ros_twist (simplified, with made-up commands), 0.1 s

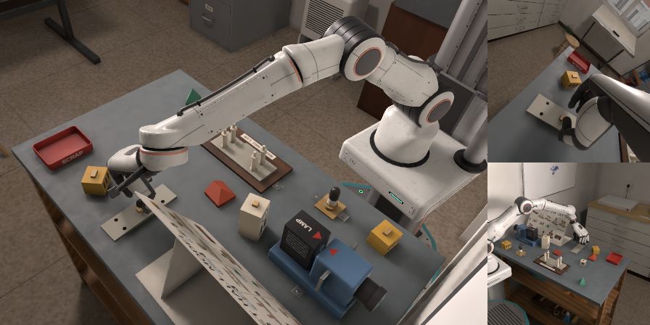R 774 -236 44, -2 6 -100, 16 -99 -7, 12, tips 25 43 154, 25 90 156, 9 61 106, -14 57 94, -31 55 84. Camera 964 373 849, -44 -52 -73, -80 60 6

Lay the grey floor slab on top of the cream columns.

twist: {linear: {x: 0.000, y: 0.002, z: -0.009}, angular: {x: 0.01, y: 0.02, z: 0.03}}
gripper: {position: 0.012}
thumb: {thumb_x: 0.000, thumb_y: 0.000, thumb_z: 0.000}
index: {index_x: 0.000, index_y: 0.000, index_z: 0.000}
middle: {middle_x: 0.000, middle_y: 0.000, middle_z: 0.000}
ring: {ring_x: 0.000, ring_y: 0.000, ring_z: 0.000}
little: {little_x: 0.000, little_y: 0.000, little_z: 0.000}
